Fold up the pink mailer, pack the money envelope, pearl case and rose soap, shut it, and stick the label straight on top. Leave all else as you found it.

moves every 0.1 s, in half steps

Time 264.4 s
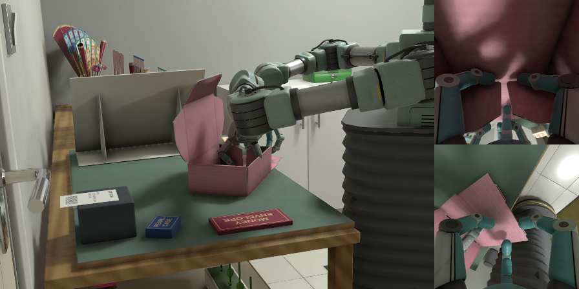C513 R531607654489594467597517515045t500470633i526515633m474515632e595539710 L515609624495599516402498483075t500530633i526486631m433462646e519556545

R502518499477502508500 L503526501
R498516496
R495510491495500503500 Lm503500501
R493504483 Lm504500501
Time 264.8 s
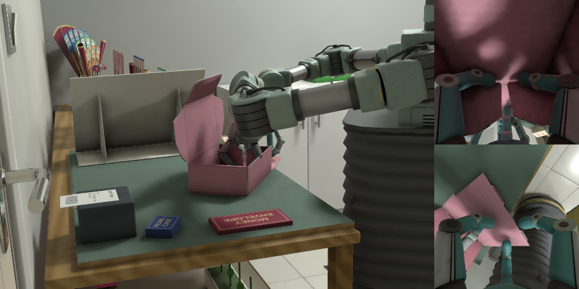C513 R531610653486591460597521513045t500470633i526515633m474515632e599544711 L515610624495598517402498483075t500530632i525486629m433461646e520557545

R493500479 Lm505501502
R494498481 Lm507501503
R496496484
R497494490i497498499 Lm501501500
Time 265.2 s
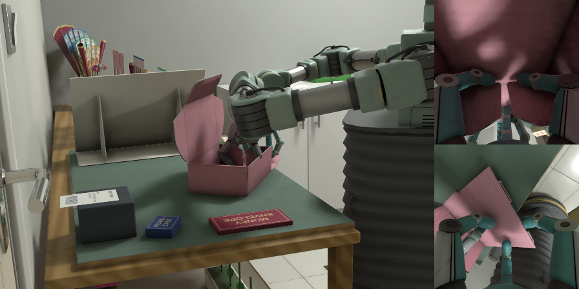C513 R530610650486591460597521514046t500470633i528516633m474515632e597545710 L515610624495598518402499482075t500530632i525486629m433461647e519557544

R499490494 Lm502502500
R499486498498500501500i497498499
R501482502490500503500 Lm503503501
R502478504479500507500 Lm504503502
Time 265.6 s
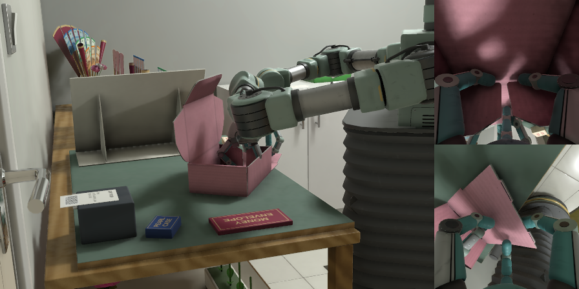C513 R530608650485589458597523513046t500470633i527515633m474515632e597544710 L515610624495598517402498483075t500530632i525486629m433461646e519557545

R504474507469500510500i497498499 Lm505503503
R503470510464500513500
R502470508469502510500i497499498
R500472504477502508500i497499498 Lm502501500
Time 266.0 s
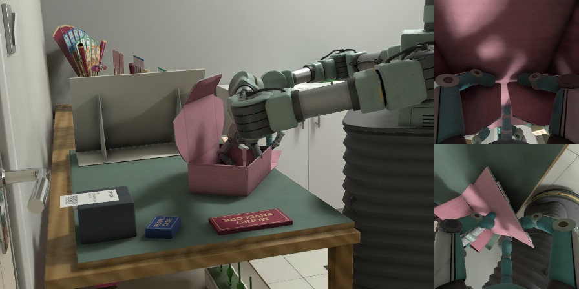C513 R530603650479579442595531508045t500470633i527515634m474515632e605548714 L515609624496598519402499483075t500530632i525486629m433461646e519557544

R499472498 Lm502501501
R499474494 Lm503501501
R496474489500500500500i496498497 Lm504501502
R493474483505500497500 Lm504502503
